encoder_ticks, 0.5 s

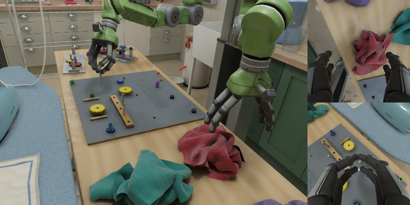R joints -20 3 77 29 43 -91 91, 634 77 129, 40 43 -81, 73 -68 0, 0, tips 18 -8 146, 18 5 146, -18 10 147, -18 -10 147. L joints 49 -6 95 23 122 146 -126, 377 536 122, 0 0 -100, 95 -32 0, 126, tips 18 74 147, 18 -74 147, -18 -74 147, -18 74 147. Torso joints 704. Base. Camera 787 893 454, -37 -79 -49, -91 40 4
1820,2083,2926,2373,2540,1010,3080,0,18,-8,146,18,5,146,-18,10,147,-18,-10,147,2604,1979,3126,2312,3432,3707,617,126,18,74,147,18,-74,147,-18,-74,147,-18,74,147,704,0,0,2048

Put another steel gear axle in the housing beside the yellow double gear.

1941,1972,3022,2419,2510,983,3156,0,18,-5,145,18,1,144,-18,3,145,-18,-3,144,2604,1980,3125,2312,3432,3706,617,126,18,74,147,18,-74,147,-18,-74,147,-18,74,147,704,0,0,2048
